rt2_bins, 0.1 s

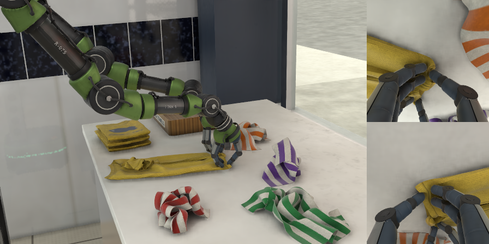R 690 -107 19, 2 23 -97, -96 27 4, 9, tips 0 -14 145, 12 13 146, -12 12 146. L 702 0 22, 1 -23 -97, 99 14 -2, 4, tips 0 11 146, 12 -11 146, -12 -11 147. Base. Camera 134 -1486 644, 27 91 -30, 95 -30 -5

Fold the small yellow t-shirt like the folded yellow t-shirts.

0 127 128 128 128 128 128 251 128 130 128 128 127 128 128 127 128 127 128 128 128 128 128 255 128 127 128 128 129 128 128 130 128 128 128 128
